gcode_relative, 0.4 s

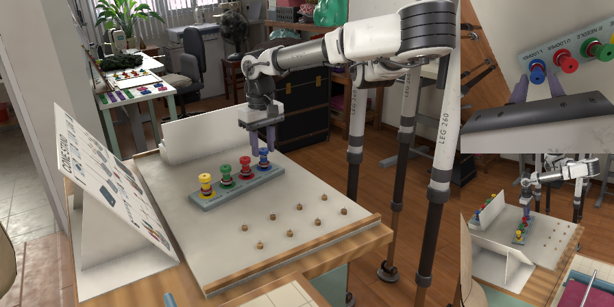R 566 -66 83, 1 0 -100, 100 -2 1, 37. Base. Camera 1040 666 501, -41 -80 -44, -86 50 -10

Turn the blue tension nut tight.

G91 G1 X0.5 Y0.2 Z0.1 A0.0 B-0.1 C0.6 S0.4
